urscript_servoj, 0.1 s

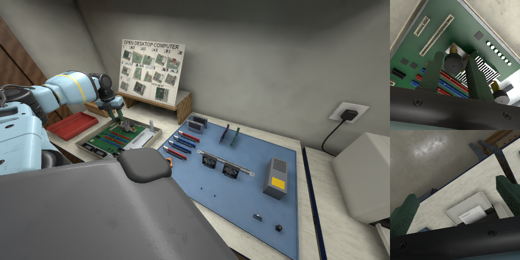R joints 28 117 39 114 -49 108 -140, 331 -374 400, 0 0 -100, 0 100 0, 110. L joints 119 104 -99 67 94 -82 -165, 243 788 75, 0 0 -100, 79 -62 0, 33. Torso joints 378. Base. Head 49 41. Camera 180 63 508, 49 56 -66, 75 -66 0
servoj([0.4803, 2.0360, 0.6725, 1.9815, -0.8549, 1.8851, -2.4410]) # right
rq_move(0) # right
servoj([2.0781, 1.8145, -1.7215, 1.1733, 1.6325, -1.4329, -2.8795]) # left
rq_move(179) # left
set_torso([0.378])
set_base([0.000, 0.000, 0.0000])
set_head([0.8514, 0.7214])

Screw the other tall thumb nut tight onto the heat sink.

servoj([0.4816, 2.0370, 0.6737, 1.9793, -0.8536, 1.8868, -2.4416]) # right
servoj([2.1080, 1.8169, -1.7384, 1.1719, 1.6219, -1.4399, -2.6898]) # left
set_torso([0.377])
set_base([0.000, 0.000, 0.0001])
set_head([0.8496, 0.7214])
